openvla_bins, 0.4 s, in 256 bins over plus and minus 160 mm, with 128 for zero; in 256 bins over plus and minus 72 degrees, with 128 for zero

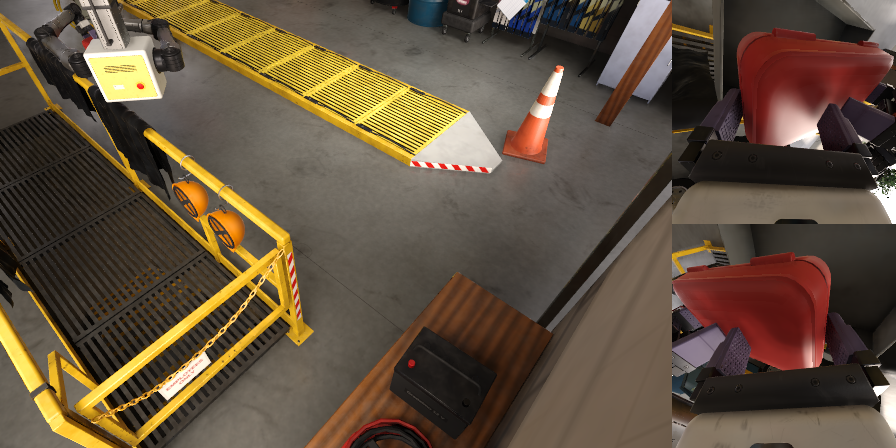R -1431 -1120 2518, -40 38 83, 74 67 5, 94. L -1546 -1176 2565, 41 76 50, 74 4 -67, 94. Base. Camera 1363, -1 -65 -76

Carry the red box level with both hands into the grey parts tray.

152 145 124 128 137 138 255 158 138 130 128 135 138 254 128 128 128
